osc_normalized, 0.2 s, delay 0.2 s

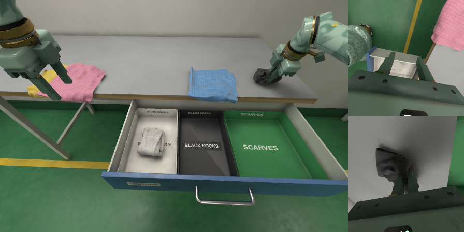R 777 -404 176, 31 2 -95, -95 3 -31, 10. L 561 300 285, 9 -1 -100, 100 -1 9, 55. Base. Head 0 48. Camera 253 0 515, 67 0 -74, 0 -100 0

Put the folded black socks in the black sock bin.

[0.003, 0.015, 0.109, -0.003, -0.021, 0.001, 0.90, 0.000, 0.000, 0.000, 0.000, 0.000, 0.000, 0.00, 0.000, 0.000, 0.000, 0.000, 0.000]
